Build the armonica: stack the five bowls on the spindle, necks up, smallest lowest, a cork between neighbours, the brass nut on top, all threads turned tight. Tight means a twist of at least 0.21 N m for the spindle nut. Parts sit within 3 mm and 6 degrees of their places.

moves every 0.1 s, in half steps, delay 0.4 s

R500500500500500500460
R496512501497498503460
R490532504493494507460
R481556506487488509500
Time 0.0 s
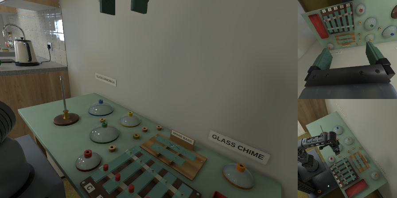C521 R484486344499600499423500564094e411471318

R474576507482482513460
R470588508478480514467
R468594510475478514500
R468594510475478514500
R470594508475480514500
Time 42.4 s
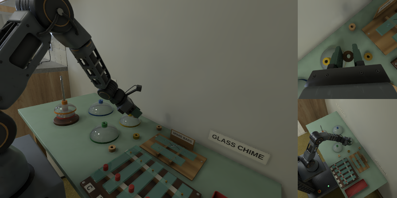C521 R491583419571567524532499405029e430485357

R416442511499504501500
R416440511500504500500
R416440511500506500500
R415440510500506500500
R416440511500504500500
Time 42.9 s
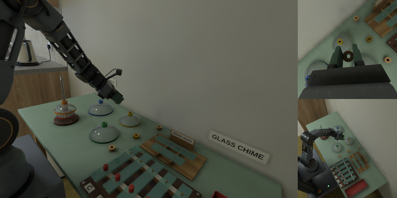C521 R468567422571567521529499404029e417478348

R417442516501504499500
R415444520501506499500
R410450520
R407458517500504500500
R403468512500506500500
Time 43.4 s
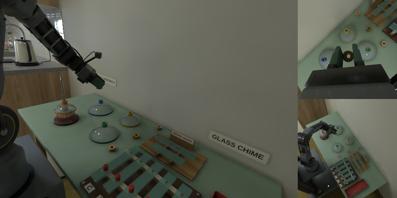C521 R443550425573566518524499403029e410475342

R399476510499506501500
R399484508499504501500
R406492504500504500500
R426498505500504500500
R449500506
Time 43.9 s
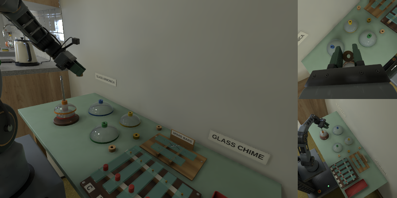C521 R416540429573567514520499402029e403477344

R474500504
hold
hold
hold
hold
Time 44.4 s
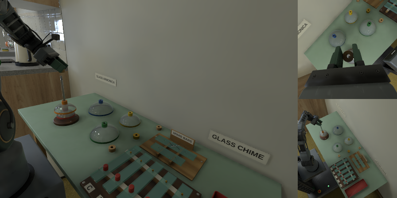C521 R402539430574567513518499402029e397479349

R500510500
R501522499
R500526500
R500526500
R500530500
R500540500
R501566501
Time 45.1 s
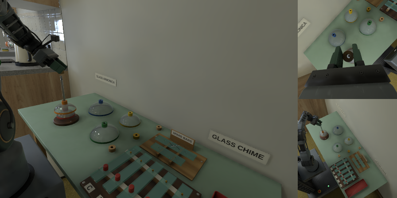C521 R402543430574567513518499402029e396480350

R500578500
R500590503
R501588501
R501578501
R501564501
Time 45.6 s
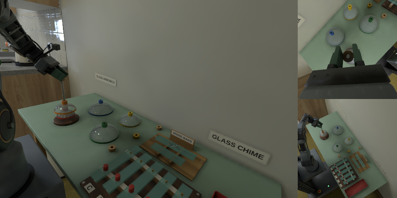C521 R402557430574566513518499402028e394483354

R500546500
R500528500
R500512500
hold
hold
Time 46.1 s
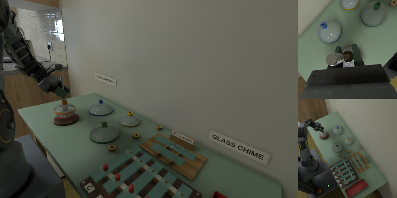C521 R402575430574567513518499402028e391489362

R500500500500500500521
hold
hold
hold
hold
hold
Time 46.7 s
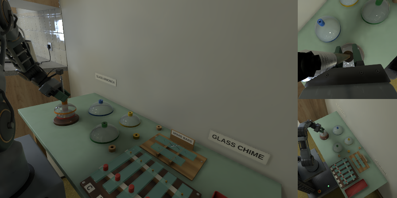C521 R402577430573567513518499402031e391489363

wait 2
R479494498
R457486491500500500497
R444482480
R451482469
R474488448
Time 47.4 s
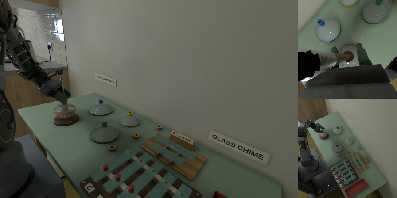C521 R400577430573567513518499402049e390489363

R504496427
R529500412500502500500
R544502414500502497500
R570506434500500494500
R594510461500500494500
